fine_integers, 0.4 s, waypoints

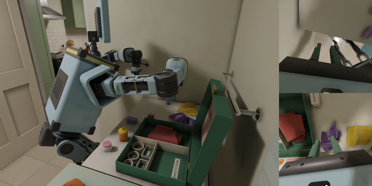R 478 -359 1001, -1 1 -100, 72 70 0, 34. L 447 22 1014, 1 0 -100, -82 -58 0, 29. Base. Camera -236 -1012 1389, 53 77 -36, 82 -57 0
47844,-35881,100086,-12196,-28831,-124,3418,44745,2171,101394,-27877,14474,-133,2908,0,0,0

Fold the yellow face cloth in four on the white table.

48768,-35366,99897,-13051,-28524,-319,3418,44713,2161,101401,-27877,14476,-132,2908,-3,1,-1
